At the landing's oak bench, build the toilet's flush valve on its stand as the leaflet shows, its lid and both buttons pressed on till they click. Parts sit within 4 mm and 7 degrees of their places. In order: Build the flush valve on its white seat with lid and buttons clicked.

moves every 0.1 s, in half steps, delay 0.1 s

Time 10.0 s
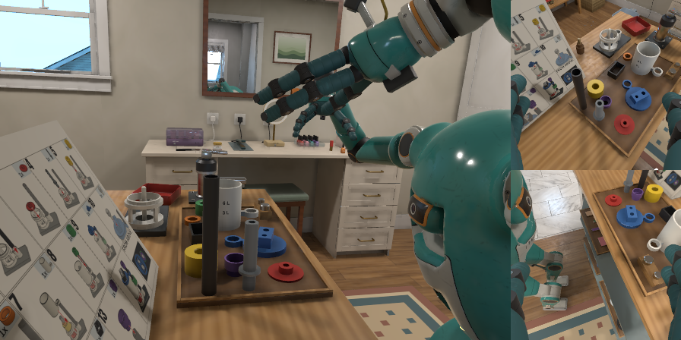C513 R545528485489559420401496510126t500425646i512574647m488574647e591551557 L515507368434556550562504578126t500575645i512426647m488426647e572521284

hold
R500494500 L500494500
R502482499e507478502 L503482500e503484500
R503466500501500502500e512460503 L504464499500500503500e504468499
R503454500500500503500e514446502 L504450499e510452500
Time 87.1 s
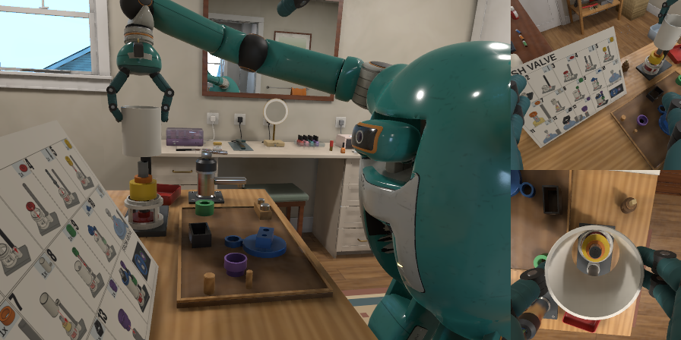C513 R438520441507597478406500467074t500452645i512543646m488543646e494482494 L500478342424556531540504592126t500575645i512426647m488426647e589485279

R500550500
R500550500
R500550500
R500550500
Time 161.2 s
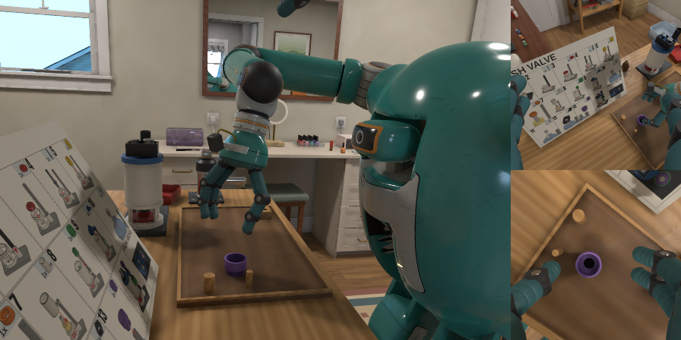C513 R493558393481595477425500566070t500456645i512543646m488543647e490491479 L500478342424556531540504592126t500575645i512426647m488426647e589485279

R506526501
R500508500500502500500
hold
hold
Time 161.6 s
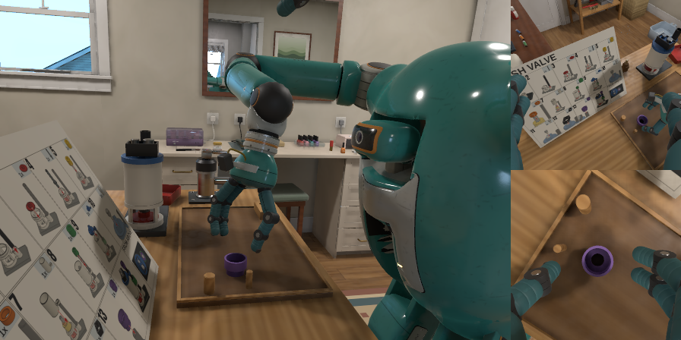C513 R494562393480595477426500567070t500456645i512543646m488543647e490493478 L500478342424556531540504592126t500575645i512426647m488426647e589485279

R500516500t500504500i500496500m500496500
R500534500t500505500i500490500m500490500
R500542500t500505500i500495500m500495500
R500540500t500505500i500495500m500495500
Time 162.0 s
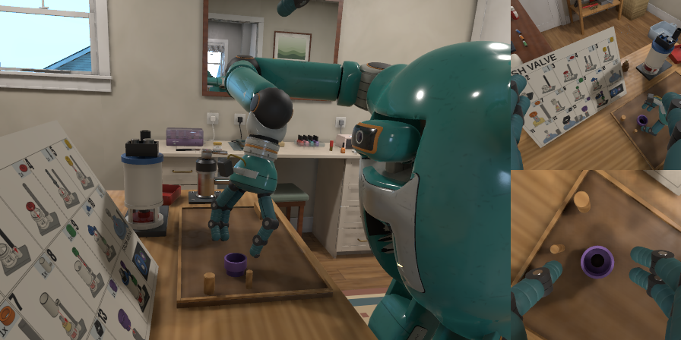C513 R494567393480595477426501567061t500460646i512537646m488537647e490497478 L500478342424556531540504592126t500575645i512426647m488426647e589485279

R500532500t500505500i500496500m500496500
R500522500t500501500i500499500m500498500
R500510500t500507499i500494499m500494499
Rt500503500i500498500m500498500
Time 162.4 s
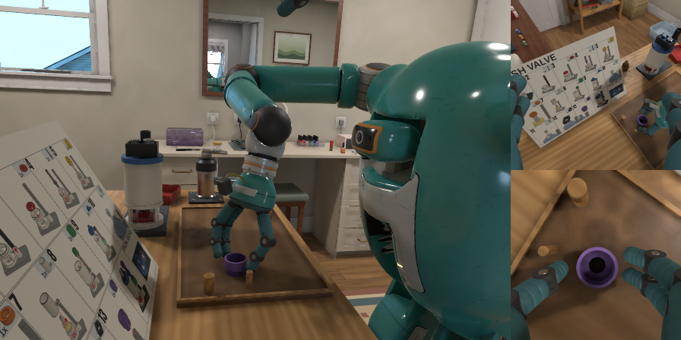C513 R494573393480595477426500568053t500464646i512534646m488534647e490500477 L500478342424556531540504592126t500575645i512426647m488426647e589485279

Rt500509498i500493499m500494499
Rt500499500i500501500m500501500
Rt500503500i500497500m500497500
Rt500503501i500496501m500496501
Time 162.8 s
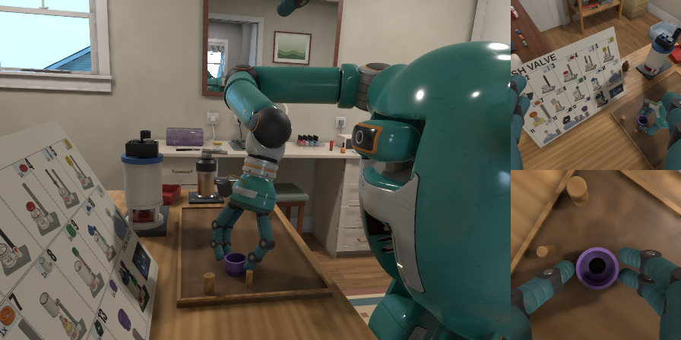C513 R494573393480595477426500568044t500469645i512530646m488530646e490500477 L500478342424556531540504592126t500575645i512426647m488426647e589485279

Ri500496501
Rt500504500i500496500m500495500
Rt500504500i500495500m500495500
Rt500500501i500495500m500498500
Rt500502499i500498499m500498499
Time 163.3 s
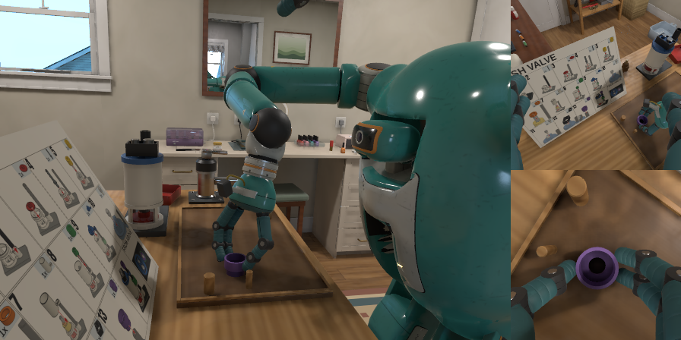C513 R494573393479595477426500568035t500474646i512525647m488525647e490500478 L500478342424556531540504592126t500575645i512426647m488426647e589485279

Rt500510497i500494498m500493498
Rt500517495i500490497m500488497
Rt500518494i500488496m500487496
R500498500i500487496m500486496
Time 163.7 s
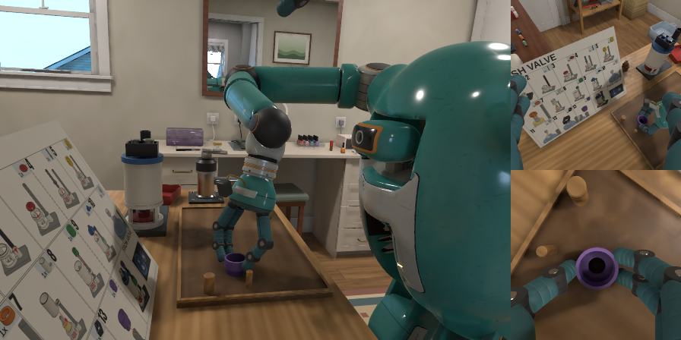C513 R494573393479595477426500568032t500475645i512524646m488524647e490500477 L500478342424556531540504592126t500575645i512426647m488426647e589485279

R500482500t500517494i500486496
R498462501e501470504
R500438507500502500500e501454512
R501422519500504500500e504448522
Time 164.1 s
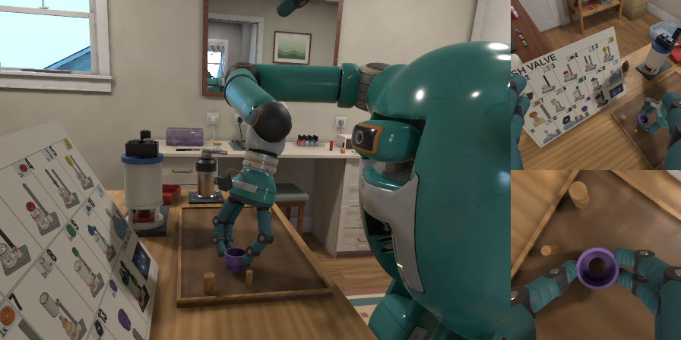C513 R493567393479595477426500568032t500476645i512524646m488524647e490495479 L500478342424556531540504592126t500575645i512426647m488426647e589485279

R498418538502510499500e507448540
R496420555500514497500e511448556
R490430567500514497500e516454570
R481438576502516499500
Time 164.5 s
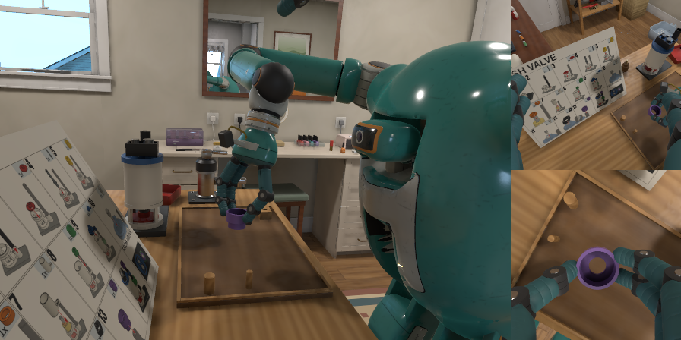C513 R493548405478595479433501574032t500476645i512524646m488524647e493484490 L500478342424556531540503591126t500575645i512426647m488426647e589485279

R472442577502516499500
R466448579502516499500
R458452578502516499500
R452454577502516499500
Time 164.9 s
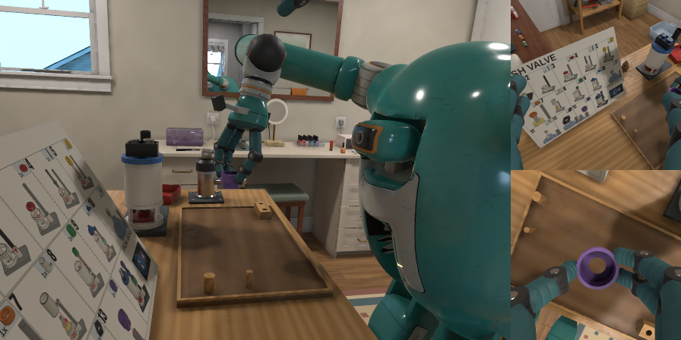C513 R487538420477595482441501581032t500476645i512524646m488524647e500478507 L500478342424556531540504592126t500575645i512426647m488426647e589485279

R447456573502518499500
R443458571500518500500e536482553
R438460568501516502500e532482541
R433460564501516502500
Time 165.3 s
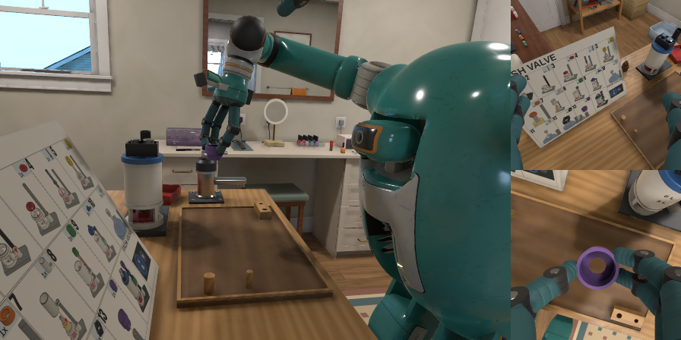C513 R476528436475596485452501587032t500476645i512524646m488524647e508474519 L500478342424556531540504592126t500575645i512426647m488426647e589485279

R428462560500518500500
R424464556500518500500
R419466549501518502500
R415468543501518502500
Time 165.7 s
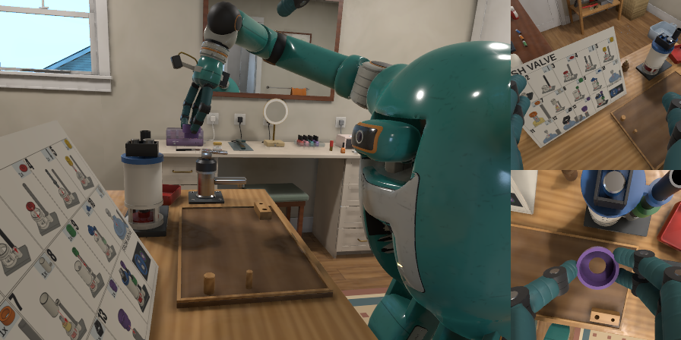C513 R460520449473596488463502593032t500476645i512524646m488524647e510473522 L500478342424556531540504592126t500575645i512426647m488426647e589485279

R410474536501520502500
R410480529501520502500
R423494517500518503500
R440508507500514503500e482500471
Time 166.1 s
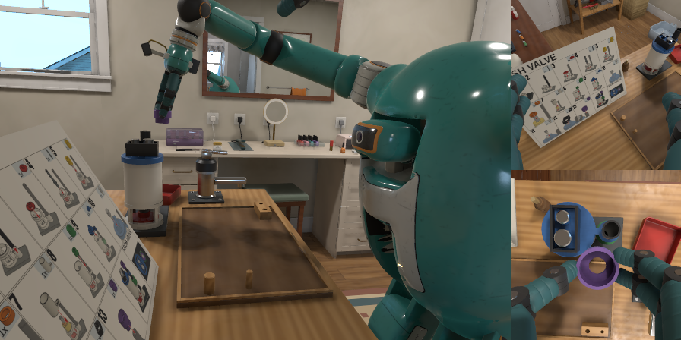C513 R442515457472596492477502597032t500476645i512524646m488524647e506474516 L500478342424556531540504592126t500575645i512426647m488426647e589485279

R468520501501508502500
R490522500
R500514500
hold
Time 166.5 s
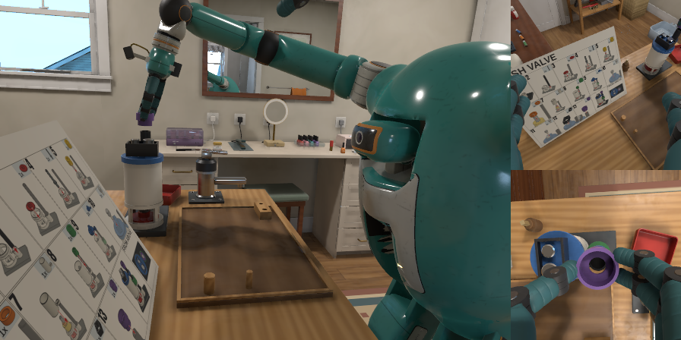C513 R436519457471596493482501598032t500476645i512524646m488524647e504475514 L500478342424556531540504592126t500575645i512426647m488426647e589485279

hold
R500504500502500499500
R499506498502500496500
R499506498502500493500
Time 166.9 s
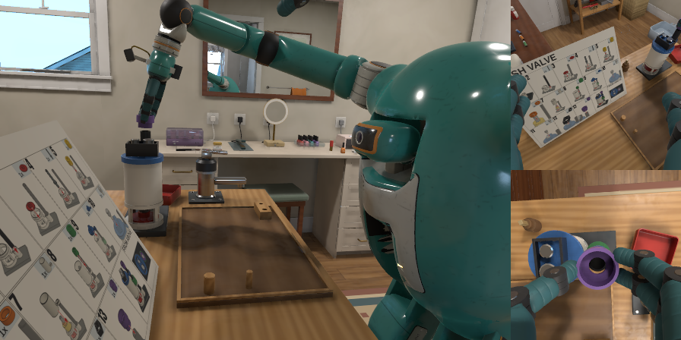C513 R436520457471596494482501598032t500476645i512524646m488524647e504475513 L500478342424556531540504592126t500575645i512426647m488426647e589485279

R498506501502502493500
R498508501501502494500
R500510500500500497500
R502512499
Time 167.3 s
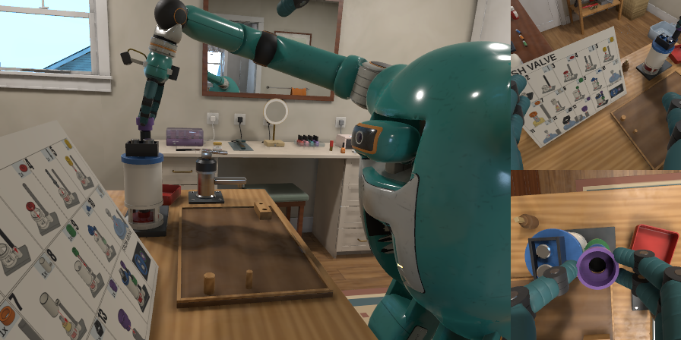C513 R436521457476597495482501598032t500476645i512524646m488524647e503476512 L500478342424556531540504592126t500575645i512426647m488426647e589485279

R500512500
R500512500
R500512500
R500508500
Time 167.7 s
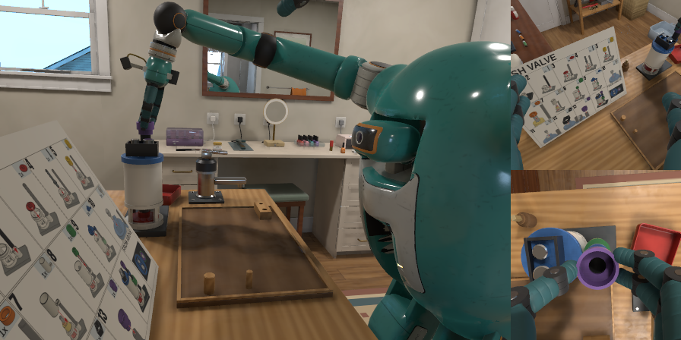C513 R436524457476597495482500598032t500476645i512524646m488524647e503477512 L500478342424556531540504592126t500575645i512426647m488426647e589485279

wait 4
R500502500
hold
hold
Rt500509497i500493498m500493498
Rt500499500i500499500m500499500
Rt500499500i500501500m500501500
R500498500t500498500i500503500m500503500
R500486500t500497500i500504500m500504500
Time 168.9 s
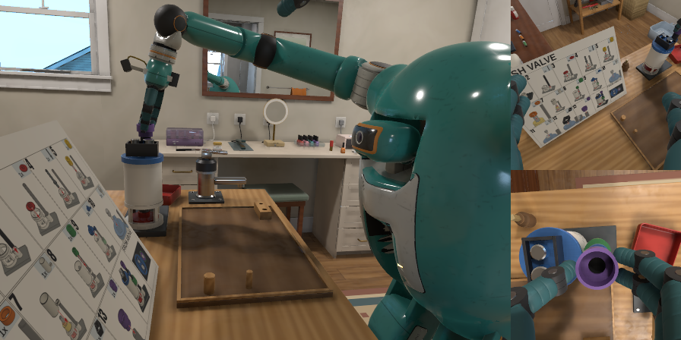C513 R436524457476597495482500598035t500474645i512525646m488526647e503477512 L500478342424556531540504592126t500575645i512426647m488426647e589485279

R503468500t500492500i500508500m500508500
R517452503500502503500t500484500i500515500m500515500
R536446506499504506500t500483500i500516500m500516500
R560452508498504507500
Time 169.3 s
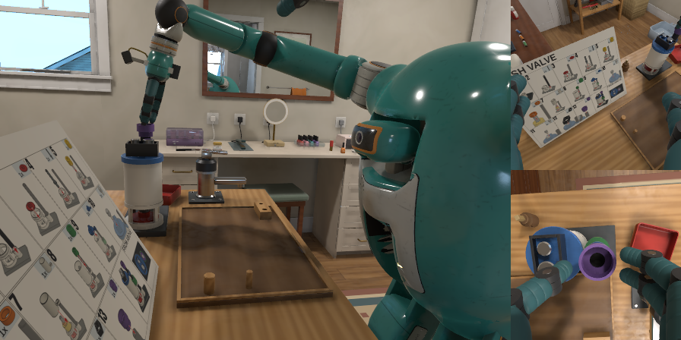C513 R438517457474597495483500599058t500462645i512537647m488537647e505473514 L500478342424556531540504592126t500575645i512426647m488426647e589485279

R575462512498504507500
R581470513498504507500e547476550
R575478512498504507500e545478544
R556494509498504504500e532492534
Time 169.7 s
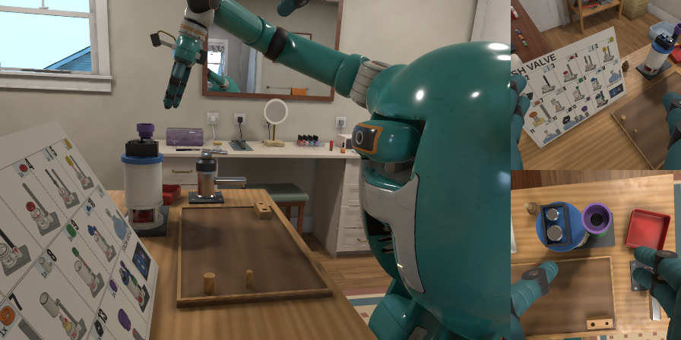C513 R454509460468595495486501599074t500454645i512545646m488545647e515469524 L500478342424556531540504591126t500575645i512426647m488426647e589485279

R536510506498504501500
R517508503498502501500
hold
hold
